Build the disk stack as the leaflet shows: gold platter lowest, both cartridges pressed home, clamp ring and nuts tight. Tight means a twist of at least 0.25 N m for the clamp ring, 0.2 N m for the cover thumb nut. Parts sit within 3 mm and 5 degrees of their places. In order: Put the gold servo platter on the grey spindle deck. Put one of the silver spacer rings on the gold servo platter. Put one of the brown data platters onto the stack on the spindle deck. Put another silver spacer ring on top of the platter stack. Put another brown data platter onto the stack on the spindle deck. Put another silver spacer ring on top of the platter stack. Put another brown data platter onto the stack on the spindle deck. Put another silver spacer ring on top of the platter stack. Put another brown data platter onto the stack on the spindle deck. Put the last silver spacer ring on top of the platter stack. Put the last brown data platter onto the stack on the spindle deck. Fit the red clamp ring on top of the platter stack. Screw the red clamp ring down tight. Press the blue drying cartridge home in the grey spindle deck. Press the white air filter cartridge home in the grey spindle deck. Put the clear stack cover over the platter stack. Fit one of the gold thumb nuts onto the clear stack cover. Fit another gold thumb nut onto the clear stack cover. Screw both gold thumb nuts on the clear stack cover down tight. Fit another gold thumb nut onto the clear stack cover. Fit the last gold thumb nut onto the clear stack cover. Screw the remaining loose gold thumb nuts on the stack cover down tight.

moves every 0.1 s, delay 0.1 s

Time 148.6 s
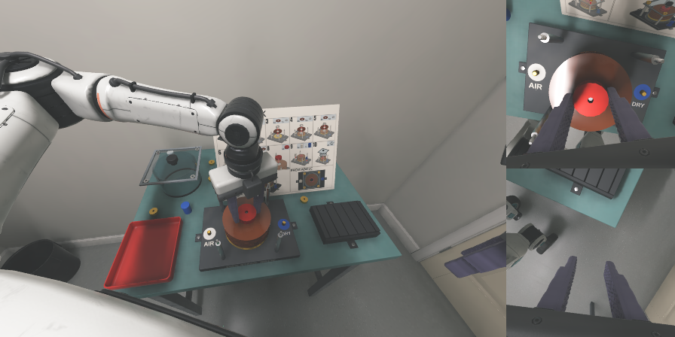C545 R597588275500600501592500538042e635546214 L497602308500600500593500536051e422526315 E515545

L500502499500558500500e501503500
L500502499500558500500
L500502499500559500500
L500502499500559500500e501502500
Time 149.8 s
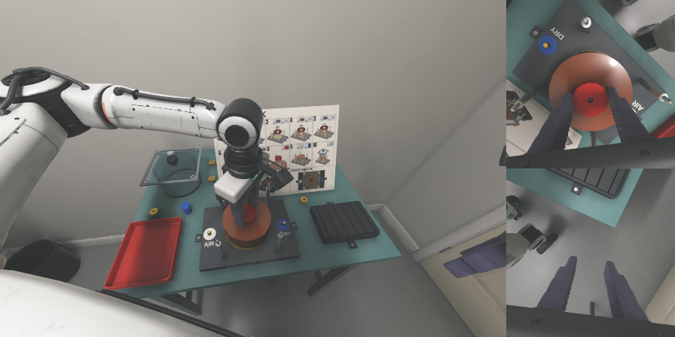C545 R597588275500600500592500538042e635546214 L497602308500600500430500428051e422531315 E515545

L500502499500558500500
L500502499500558500500e501501500
L500502499500558500500
L500502499500558500500
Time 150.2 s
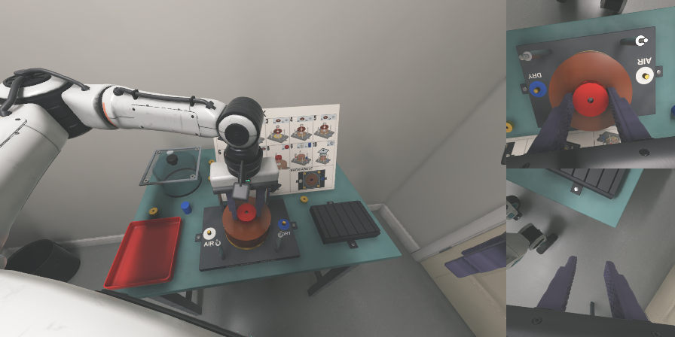C545 R597588275500600501592500538042e635546215 L497602309500600500400500496051e422531315 E515545

L500502499500558500500
L500502499500558500500e500501500
L500502499500558500500
L500502499500555500510
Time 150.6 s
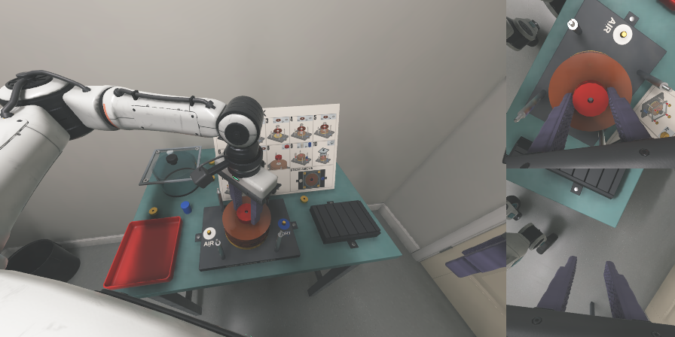C545 R597587275500600501592500538042e635546215 L497601309500600500441500580051e422532315 E515545

L500502499500540500500
L500502499500523500500
L500502499500510500500
L500501500500503500500
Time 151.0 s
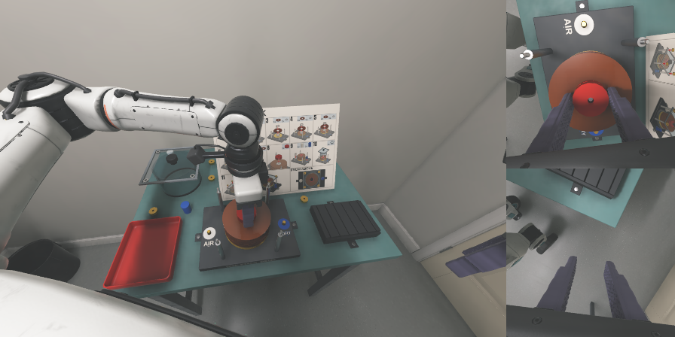C545 R597587275500600501592500538042e635546215 L497602308500600500488500599061e422533316 E515545

hold
hold
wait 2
L500500500500482500500
L500500500500462500500e500496500
